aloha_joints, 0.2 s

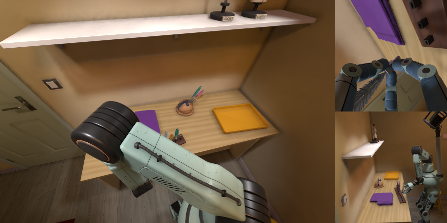R joints -48 53 134 44 -69 -114, 396 242 128, 85 3 -53, -28 87 -41, 8, tips 0 -13 146, 9 5 146, -11 7 146. Torso joints 304. Base. Camera 42 179 834, 60 -26 -76, -40 -92 0
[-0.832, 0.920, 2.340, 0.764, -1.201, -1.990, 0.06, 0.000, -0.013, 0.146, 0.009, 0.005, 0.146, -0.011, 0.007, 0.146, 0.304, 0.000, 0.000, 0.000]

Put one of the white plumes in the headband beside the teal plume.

[-0.741, 0.772, 2.370, 0.742, -1.085, -2.060, 0.00, 0.000, -0.003, 0.141, 0.000, 0.000, 0.141, 0.000, -0.004, 0.139, 0.304, 0.000, 0.000, 0.000]
